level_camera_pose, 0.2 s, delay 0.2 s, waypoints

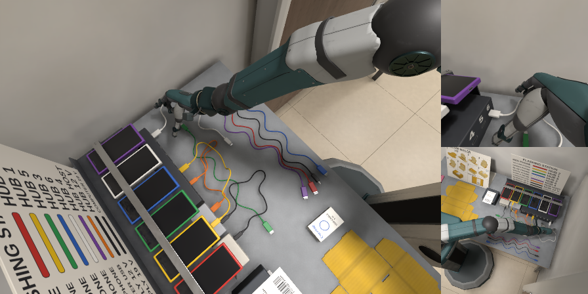R -201 636 302, -58 73 -34, -54 -4 84, 69, tips 15 -12 123, 15 101 125, 6 44 74. Base. Camera 719, -5 95 31, 100 5 0
R450659325442573466446496584069t500500500i500500500m500500500 B500500500

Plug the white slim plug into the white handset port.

R460655318457587475427483566043t500521495i499483490m500500499 B500500501
